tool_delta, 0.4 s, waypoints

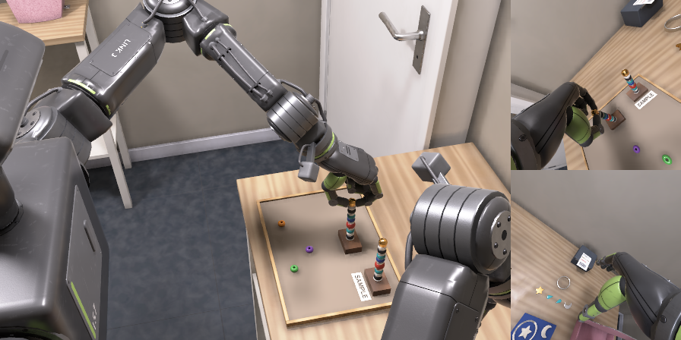R 249 547 339, 0 100 0, 99 0 17, 96, tips 15 -12 123, 21 106 124, 4 106 125, -13 107 122, -28 104 102. L 133 739 703, 0 100 1, -100 0 0, 1, tips 18 -34 106, 18 -57 108, 7 -44 65, -10 -41 58, -21 -40 52. Base. Camera 853, -4 67 74, 100 5 0

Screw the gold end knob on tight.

R499500501500500500500 L500498501501501563499t500494497i501506497m500499498r500499498l500500500
